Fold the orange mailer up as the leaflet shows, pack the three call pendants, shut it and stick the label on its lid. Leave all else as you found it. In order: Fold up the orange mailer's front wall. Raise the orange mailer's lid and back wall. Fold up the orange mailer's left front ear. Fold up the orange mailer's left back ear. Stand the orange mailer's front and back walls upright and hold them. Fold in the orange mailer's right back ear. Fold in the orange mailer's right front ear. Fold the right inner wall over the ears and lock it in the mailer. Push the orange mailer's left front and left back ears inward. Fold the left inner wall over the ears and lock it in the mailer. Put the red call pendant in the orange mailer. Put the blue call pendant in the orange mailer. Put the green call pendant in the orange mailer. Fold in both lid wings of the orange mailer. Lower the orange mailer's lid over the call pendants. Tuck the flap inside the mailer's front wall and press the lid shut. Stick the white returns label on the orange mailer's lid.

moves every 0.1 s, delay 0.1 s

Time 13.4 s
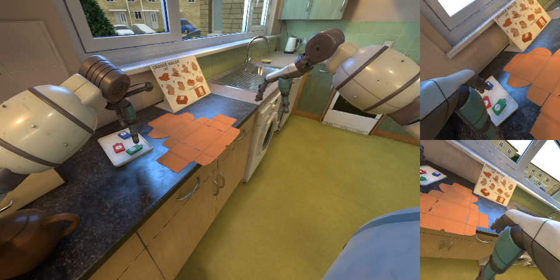C537 R565570417500600500444500583119t521486652i530630654m506630655e649562318 L423585385501600500556499417119t521514652i530370654m506370654e381571271 E466537

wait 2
B500498501
B500495501
B500493502
B500491503
B500489504
B500486504
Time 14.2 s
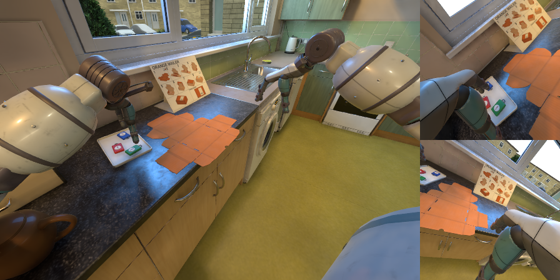C537 R565570417500600500444500583119t521486652i530630654m506630655e649562319 L423585385501600500556499417119t521514652i530370654m506370654e381571271 E466537

B500484504
B500482505
B500480506
B500478507
B500476507
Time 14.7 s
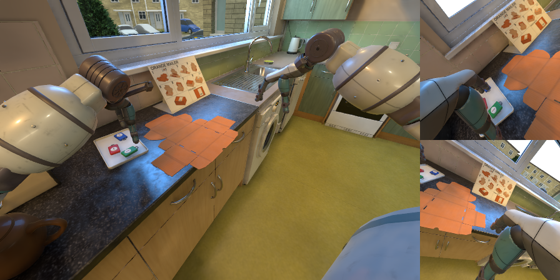C537 R565570417500600500444500583119t521486652i530630654m506630655e649562319 L423585385501600500556499417119t521514652i530370654m506370654e381571271 E466537

B500474508
B500472508
B499470509
B499468509
B500467510
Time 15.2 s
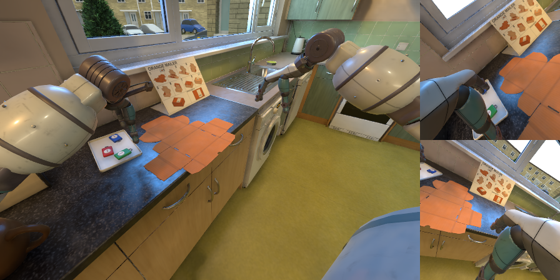C537 R565570417500600500444500583119t521486652i530630654m506630655e650562320 L423585385501600500556499417119t521514652i530370654m506370654e382571271 E466537

B500465510
B500464511
B500463511
B500462512
B500460512
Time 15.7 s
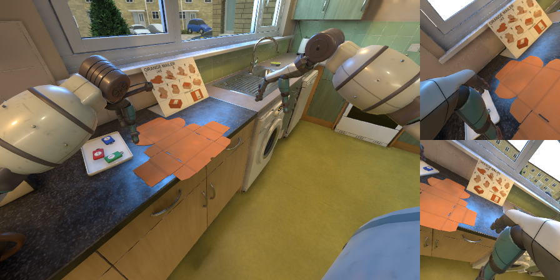C537 R565570417500600500444500583119t521486652i530630654m506630655e650562320 L423585385501600500556499417119t521514652i530370654m506370654e382571271 E466537

B500459512
B500458512
B500458512
B500457513
B500457513
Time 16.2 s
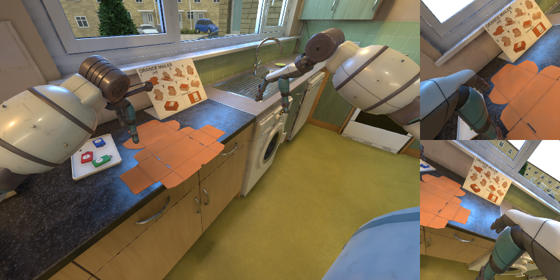C537 R565570417500600500444500583119t521486652i530630654m506630655e650562320 L423585385501600500556499417119t521514652i530370654m506370654e382571271 E466537

B500456513
B500456513
B500456513
B500456513
B500456513
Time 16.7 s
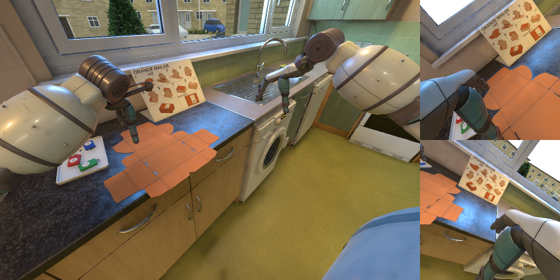C537 R565570417500600500444500583119t521486652i530630654m506630655e649562318 L423585385501600500556499417119t521514652i530370654m506370654e381571271 E466537

B500456513
B500456513
B500456513
B500457513
B500458513
